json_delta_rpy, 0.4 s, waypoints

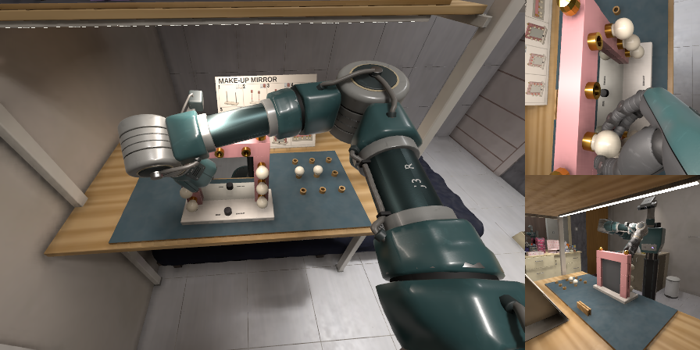R 557 23 249, 84 26 -48, -19 -68 -71, 27, tips 16 22 125, 24 64 126, 6 64 125, -10 43 56, -22 42 51. Base. Head -17 45. Camera 131 -26 592, 68 -21 -71, -29 -96 0

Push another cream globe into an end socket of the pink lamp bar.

{"arm": {"position": {"x": 0.4, "y": 0.2, "z": -1.5}, "rotation": {"roll": 0.0, "pitch": 0.1, "yaw": 0.1}, "grip": 0.33, "thumb": {"thumb_x": 0.1, "thumb_y": -3.2, "thumb_z": -0.1}, "index": {"index_x": 0.7, "index_y": 3.0, "index_z": -0.1}, "middle": {"middle_x": 0.0, "middle_y": 3.0, "middle_z": -0.3}, "ring": {"ring_x": -0.1, "ring_y": 0.2, "ring_z": -0.1}, "little": {"little_x": 0.4, "little_y": 0.1, "little_z": 0.1}}}
